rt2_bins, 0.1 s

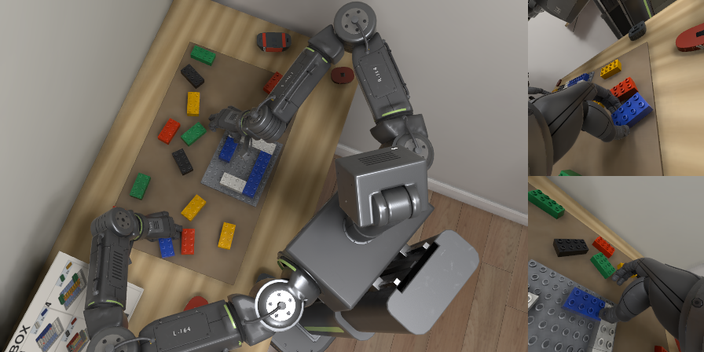R 443 -49 67, 0 0 -100, 98 18 0, 52, tips 13 7 104, 20 71 105, 7 71 105, -8 34 53, -18 33 49. L 371 247 31, 0 0 -100, 57 82 0, 27, tips 13 -19 104, 20 -58 105, 6 -58 105, -8 -35 47, -18 -35 43. Base. Camera 137 322 1346, 12 -27 -96, -73 -67 10

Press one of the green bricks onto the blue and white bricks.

0 138 122 128 128 128 113 91 128 128 128 128 128 128 127 128 128 128 128 129 128 128 128 128 127 136 128 128 127 216 128 128 128 128 128 128 128 128 128 128 128 128 128 128 128 128 128 128
